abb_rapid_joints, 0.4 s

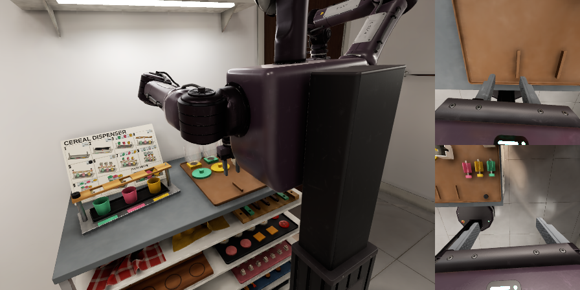R joints 7 144 -8 102 -78 52 97, 361 -470 1209, 0 0 -100, 7 -100 0, 110. L joints 99 10 -110 105 -70 4 0, 381 -12 903, 0 1 -100, -8 -100 -1, 46. Torso joints 744. Base. Camera -353 398 1355, 84 -40 -36, -46 -89 -8
T_ROB_R: MoveAbsJ [7.2,143.9,-7.6,102.4,-77.6,52.4,97.3], vmax, fine, tool0;
T_ROB_R: g_MoveTo 110.0;
T_ROB_L: MoveAbsJ [99.0,9.5,-110.2,104.9,-70.2,3.7,0.1], vmax, fine, tool0;
T_ROB_L: g_MoveTo 46.3;
Set_torso [743.9];
Set_base [0.0,0.0,0.0];

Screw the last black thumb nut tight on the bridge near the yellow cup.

T_ROB_R: MoveAbsJ [7.2,144.0,-7.5,102.4,-77.7,52.5,97.2], vmax, fine, tool0;
T_ROB_L: MoveAbsJ [95.9,-7.5,-109.8,91.8,-69.5,5.0,8.1], vmax, fine, tool0;
